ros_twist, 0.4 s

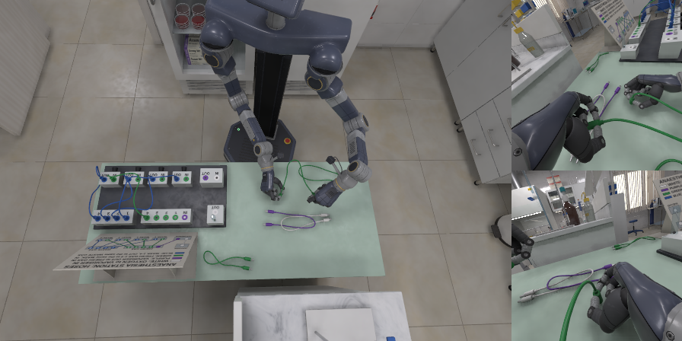R 497 187 766, 33 75 -58, 94 -26 20, 2, tips 19 33 106, 18 57 109, 6 44 63, -10 43 56, -22 42 51. L 486 314 861, -12 -24 -96, -90 45 0, 2, tips 18 -34 106, 22 -57 107, 6 -45 63, -10 -43 56, -22 -42 51. Base. Camera 857 102 1963, -36 -5 -93, -24 97 4

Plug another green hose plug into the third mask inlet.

right_twist: {linear: {x: 0.000, y: 0.000, z: 0.000}, angular: {x: 0.00, y: 0.00, z: 0.00}}
right_gripper: {position: 0.000}
right_thumb: {thumb_x: 0.000, thumb_y: 0.000, thumb_z: 0.000}
right_index: {index_x: 0.000, index_y: 0.000, index_z: 0.000}
right_middle: {middle_x: 0.000, middle_y: 0.000, middle_z: 0.000}
right_ring: {ring_x: 0.000, ring_y: 0.000, ring_z: 0.000}
right_little: {little_x: 0.000, little_y: 0.000, little_z: 0.000}
left_twist: {linear: {x: 0.001, y: 0.032, z: -0.214}, angular: {x: 0.09, y: -0.06, z: -0.13}}
left_gripper: {position: 0.000}
left_thumb: {thumb_x: 0.004, thumb_y: -0.003, thumb_z: -0.003}
left_index: {index_x: 0.002, index_y: 0.004, index_z: -0.003}
left_middle: {middle_x: 0.000, middle_y: 0.000, middle_z: 0.000}
left_ring: {ring_x: 0.000, ring_y: 0.000, ring_z: 0.000}
left_little: {little_x: 0.000, little_y: 0.000, little_z: 0.000}
cmd_vel: {linear: {x: 0.000, y: 0.000}, angular: {z: 0.000}}
